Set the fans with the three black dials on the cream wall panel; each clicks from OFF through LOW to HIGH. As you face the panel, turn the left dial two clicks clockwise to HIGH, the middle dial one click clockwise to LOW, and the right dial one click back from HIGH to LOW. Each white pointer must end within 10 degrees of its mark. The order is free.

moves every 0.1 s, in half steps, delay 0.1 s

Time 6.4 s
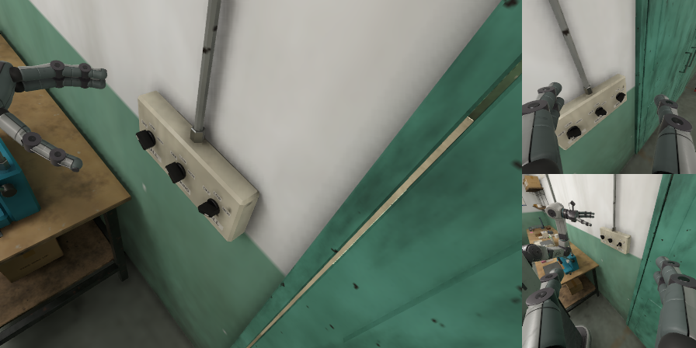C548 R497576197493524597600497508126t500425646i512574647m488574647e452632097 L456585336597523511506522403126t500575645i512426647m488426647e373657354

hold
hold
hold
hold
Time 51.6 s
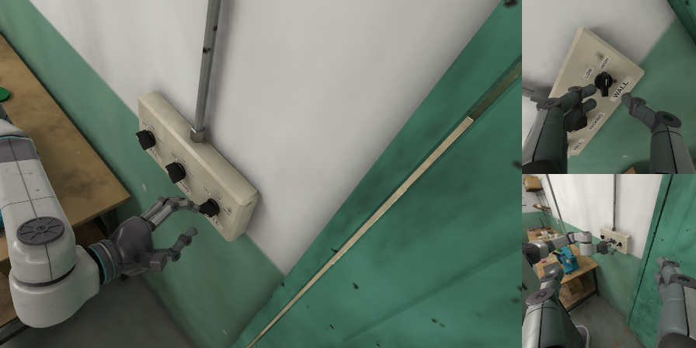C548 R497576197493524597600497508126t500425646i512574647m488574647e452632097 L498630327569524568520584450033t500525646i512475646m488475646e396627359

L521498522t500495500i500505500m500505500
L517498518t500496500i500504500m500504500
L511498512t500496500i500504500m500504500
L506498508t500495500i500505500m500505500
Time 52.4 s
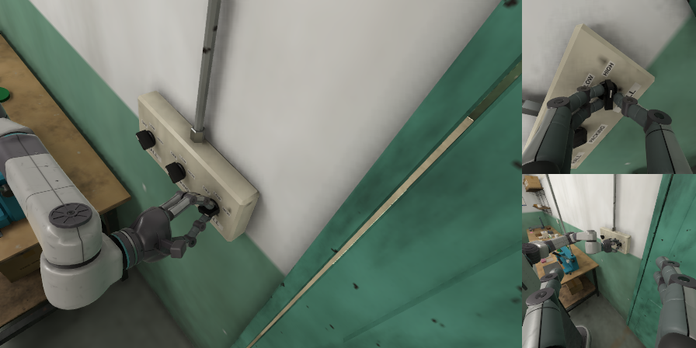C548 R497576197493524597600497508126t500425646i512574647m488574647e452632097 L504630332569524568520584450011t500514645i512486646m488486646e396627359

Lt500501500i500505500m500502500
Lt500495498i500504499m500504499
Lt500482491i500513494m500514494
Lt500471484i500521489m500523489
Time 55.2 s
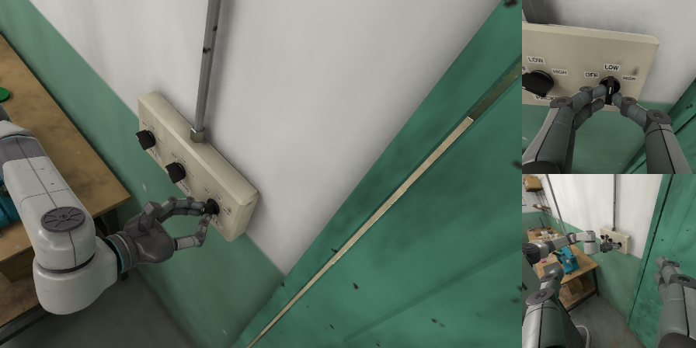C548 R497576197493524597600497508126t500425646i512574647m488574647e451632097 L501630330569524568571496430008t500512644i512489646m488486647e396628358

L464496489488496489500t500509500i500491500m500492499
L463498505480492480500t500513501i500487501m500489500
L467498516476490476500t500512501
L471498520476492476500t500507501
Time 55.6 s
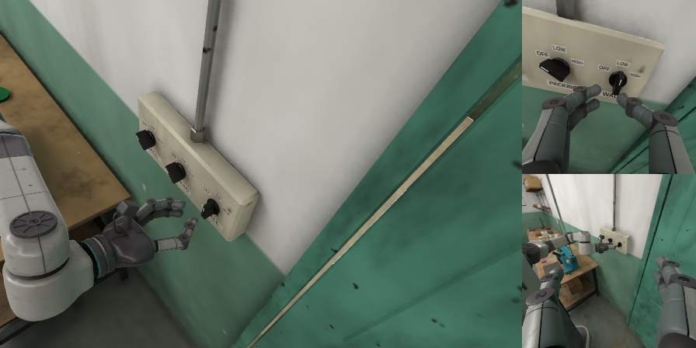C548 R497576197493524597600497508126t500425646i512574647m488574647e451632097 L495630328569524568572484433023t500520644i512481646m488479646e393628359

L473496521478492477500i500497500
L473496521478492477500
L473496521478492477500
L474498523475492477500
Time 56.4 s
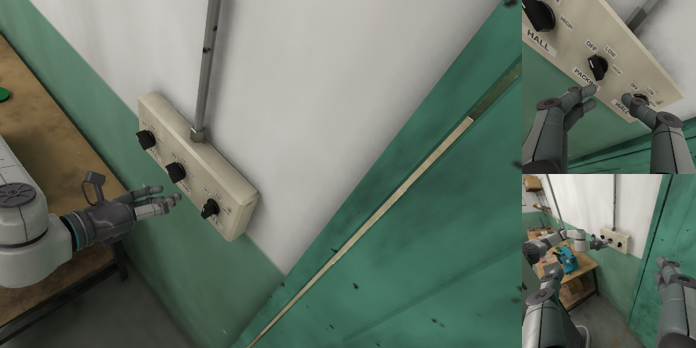C548 R497576197493524597600497508126t500425646i512574647m488574647e451632097 L485630338569524568565439456035t500526645i512474646m488474647e375621363

L476496524477492477500
L477498522478492477500
L480498520480494480500
L485498516484496485500
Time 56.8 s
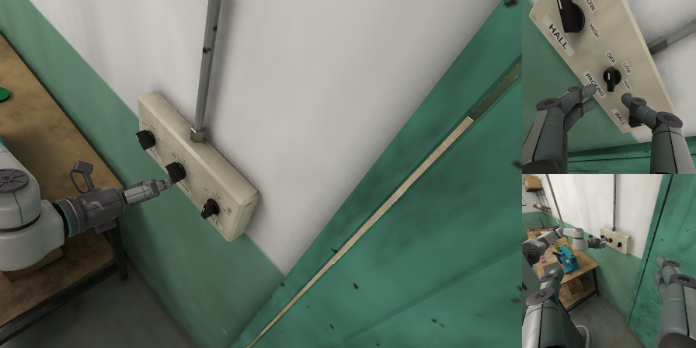C548 R497576197493524597600497508126t500425646i512574647m488574647e451632097 L480630344569524568554420473035t500526645i512474646m488474647e366616363

L491496508491496492500
L496496502497498497500
hold
hold
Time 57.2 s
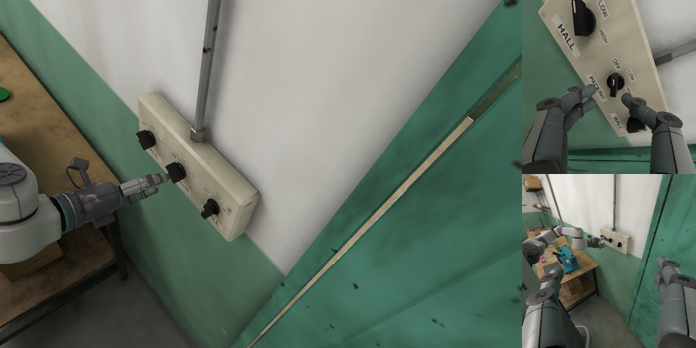C548 R497576197493524597600497508126t500425646i512574647m488574647e451632097 L478630345569525568550416479035t500526645i512474646m488474647e362614362

hold
hold
L496496496
L496494496
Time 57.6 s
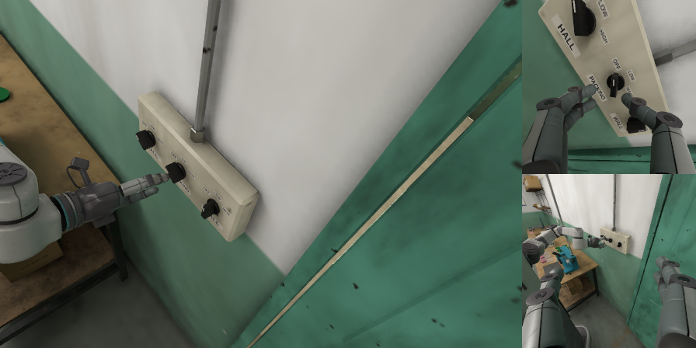C548 R497576197493524597600497508126t500425646i512574647m488574647e452632097 L478630346569525568550416479035t500526645i512474646m488474647e362613362

hold
L496496499
hold
hold
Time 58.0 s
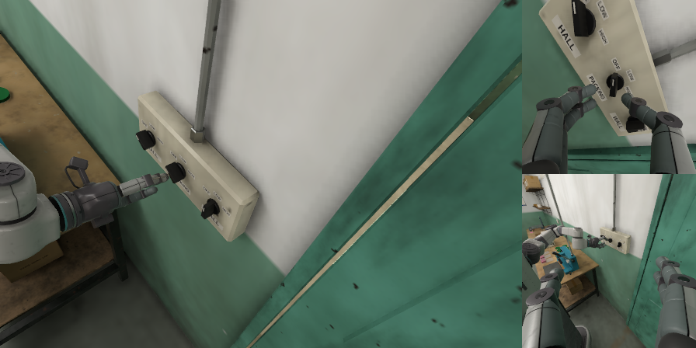C548 R497576197493524597600497508126t500425646i512574647m488574647e452632097 L478630345569525568550416479035t500526645i512474646m488474647e362613362

hold
L499496499
hold
hold
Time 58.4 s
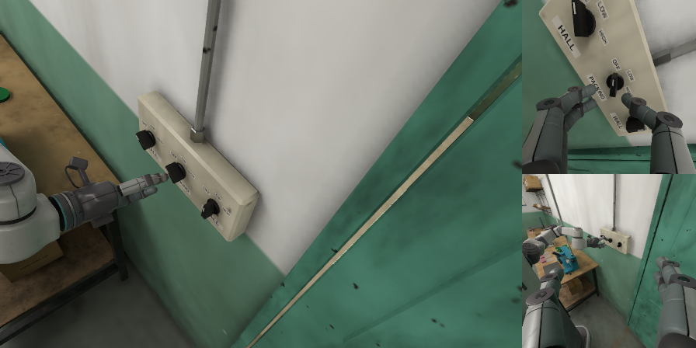C548 R497576197493524597600497508126t500425646i512574647m488574647e452632097 L478630345569525568550416479035t500526645i512474646m488474647e362613362

hold
hold
hold
hold
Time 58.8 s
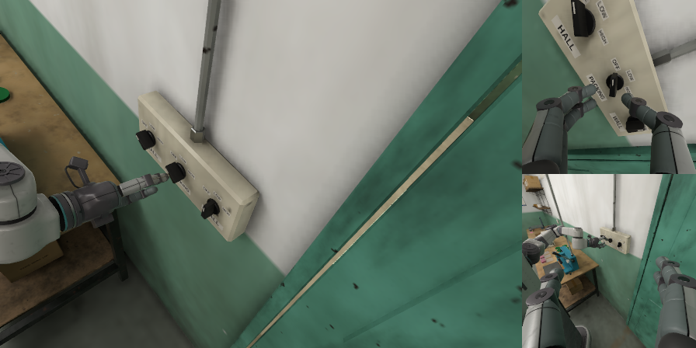C548 R497576197493524597600497508126t500425646i512574647m488574647e452632097 L478630345569525568550416479035t500526645i512474646m488474647e362613362

hold
L506498508t500498500i500502500m500503500
L515498516t500496500i500505500m500505500
L521498519t500496500m500505500
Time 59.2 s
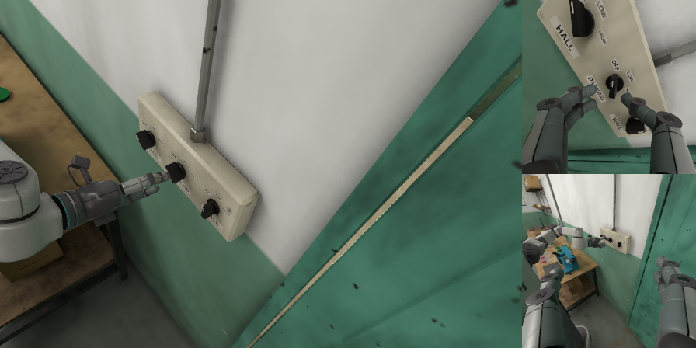C548 R497576197493524597600497508126t500425646i512574647m488574647e452632097 L479630347569525568550416479033t500525645i512475646m488475647e362613362

L520498520t500496500i500504500m500505500
L515498516t500496500i500504500m500505500
L511496512t500496500i500504500m500505500
L506496508t500496500i500504500m500505500
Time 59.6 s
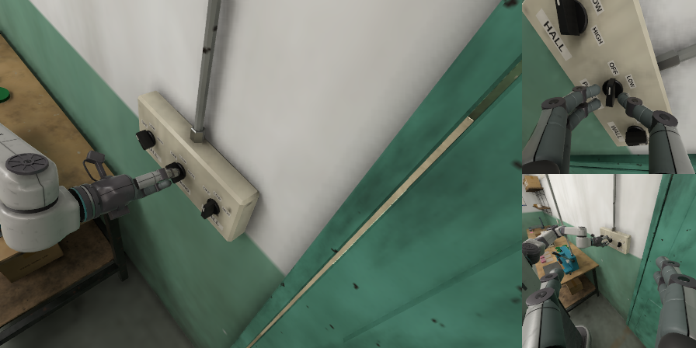C548 R497576197493524597600497508126t500425646i512574647m488574647e452632097 L484630351569525568550416479022t500520645i512481646m488482647e364614362

L504496504t500496500i500504500m500505500
L500496500501502499500t500496500i500504500m500505500
L499496499t500496500i500504500m500505500
Lt500496500i500504500m500505500
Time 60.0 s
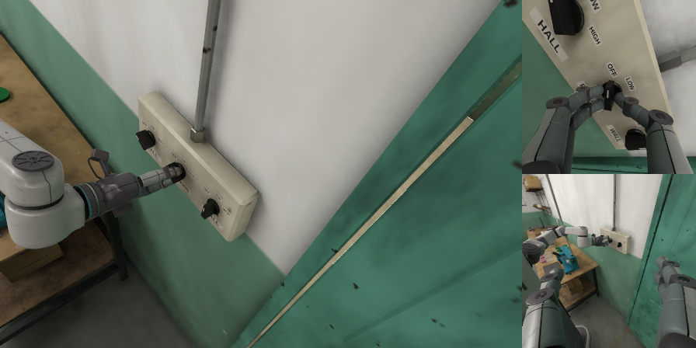C548 R497576197493524597600497508126t500425646i512574647m488574647e451632097 L485630352569524568550416479014t500516645i512485646m488486647e364615362

Lt500496500i500504500m500500499
Lt500496500i500505500m500500499
Lt500501500i500505500
Lt500495498i500504498m500507498
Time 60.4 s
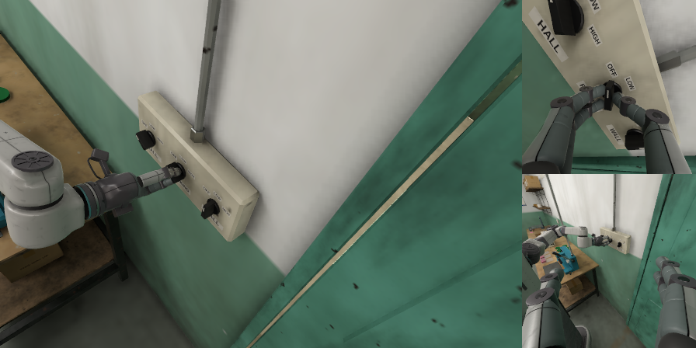C548 R497576197493524597600497508126t500425646i512574647m488574647e451632097 L485630352570524568550416479008t500512646i512488647m488486647e364614362

L499498499501500501500t500482491i500513493m500517493
L499496499510504509500t500472483i500522488m500524488
L497496497521508522500t500470481i500524487m500525487
L497496497536512535500
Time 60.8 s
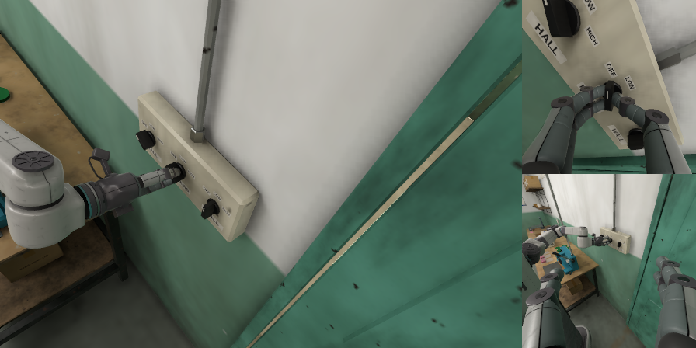C548 R497576197493524597600497508126t500425646i512574647m488574647e452632097 L485630352570524568552418475004t500511644i512490646m488489646e364614362

L497496497546514544500m500523488
L497496497551518551500i500526486
L497496497551518551500
L496496496551520551500
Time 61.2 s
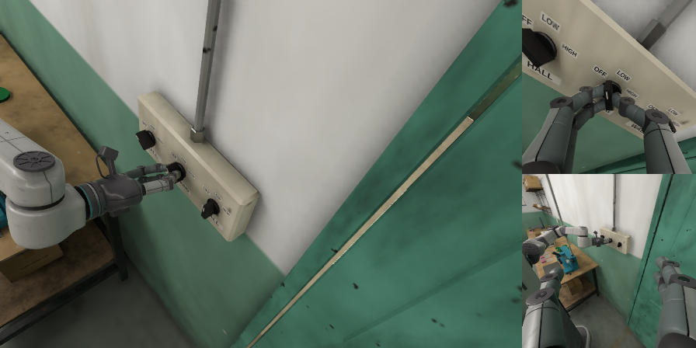C548 R497576197493524597600497508126t500425646i512574647m488574647e451632097 L485630352569524568570454445004t500511644i512489646m488491646e364615362

L496496496548518548500
L497496497540514539500i500524488
L497496497530512530500
L496496496517508518500
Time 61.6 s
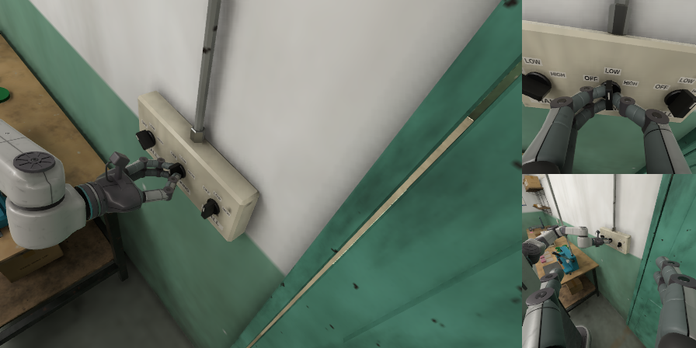C548 R497576197493524597600497508126t500425646i512574647m488574647e451632097 L485630352569524568571497429004t500511644i512490645m488491646e364614362

hold
hold
hold
Li500522490m500522489
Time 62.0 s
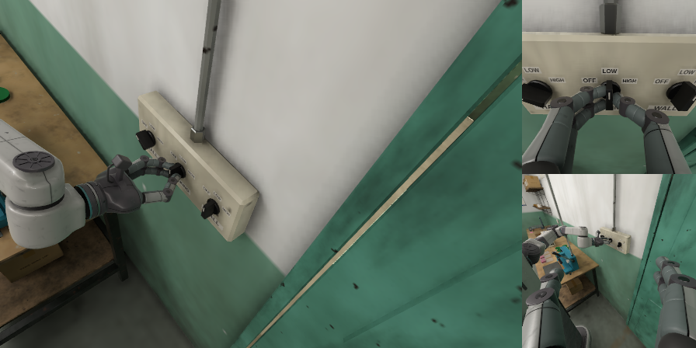C548 R497576197493524597600497508126t500425646i512574647m488574647e451632097 L485630352569524568569504428004t500511645i512490645m488491646e364614362

hold
Lt500474485i500519492m500519491
Lt500488495i500508497m500508497
L494496495t500501500i500500501m500499500
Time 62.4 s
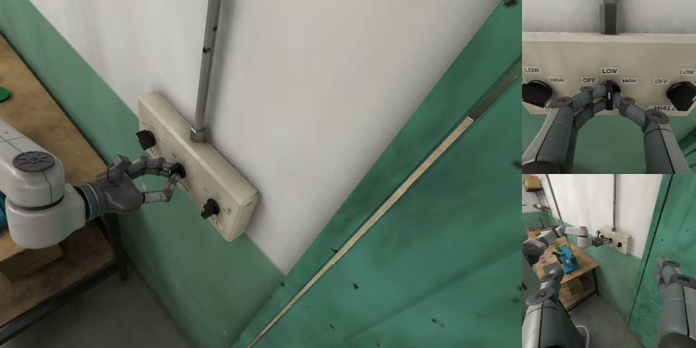C548 R497576197493524597600497508126t500425646i512574647m488574647e451632097 L485630352569524568569504428004t500511645i512490645m488490646e364614362

L489496488i500499500
L482498481t500501499i500498499m500498499
L473498476499500499500t500501499i500499499m500498499
L468496476496498496500t500504500i500496500m500495500
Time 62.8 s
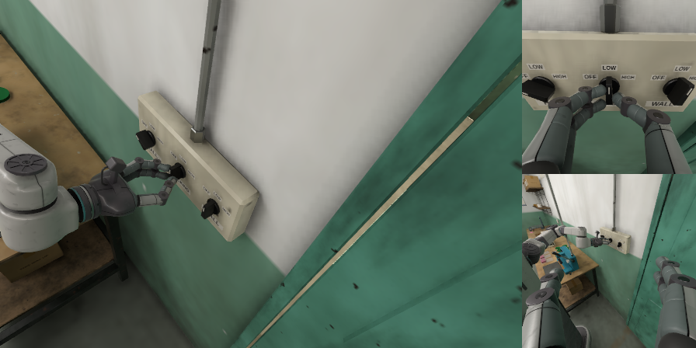C548 R497576197493524597600497508126t500425646i512574647m488574647e451632097 L482630349570524568569504428008t500513645i512488645m488489646e363614362

L465496488487494488500t500510501i500489502m500489501e477494498
L465496503479492478500t500512501i500488502m500488501e461488495
L465496515475492474500i500490501
L468498517475492474500m500495500
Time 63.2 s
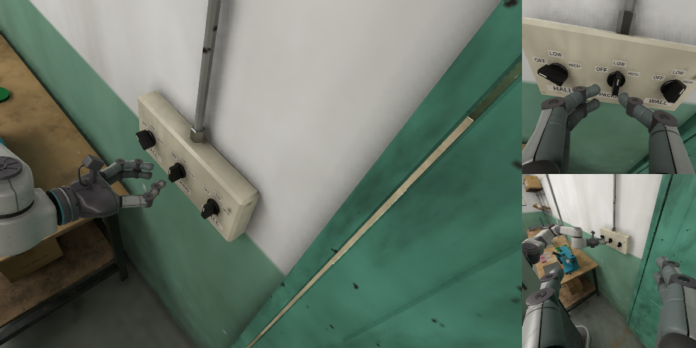C548 R497576197493524597600497508126t500425646i512574647m488574647e452632097 L476630348569524568571491430025t500522646i512480646m488480646e357611361

L471498520475490474500m500497500
L474496520473490476500
L476496521473490476500
L476498521475492474500
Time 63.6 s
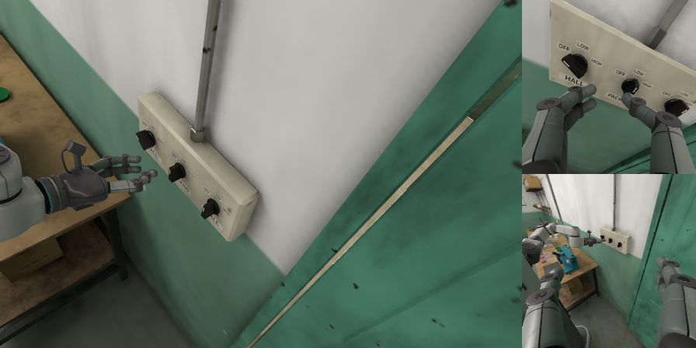C548 R497576197493524597600497508126t500425646i512574647m488574647e452632097 L470630353569525568571462441035t500527646i512474647m488474647e348607359

L474498523475492474500
L474496523475490474500
L476496524475490474500
L476496524475492474500
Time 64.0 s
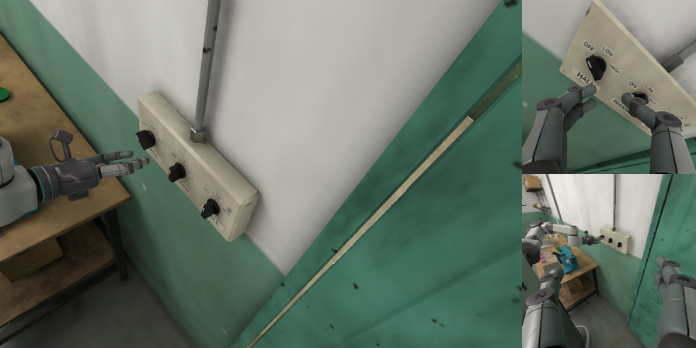C548 R497576197493524597600497508126t500425646i512574647m488574647e452632097 L465630358569524568565439455036t500527646i512474647m488474647e339604355

L477498523476492476500
L477498522476490476500
L481498521478492477500
L484496518481494483500
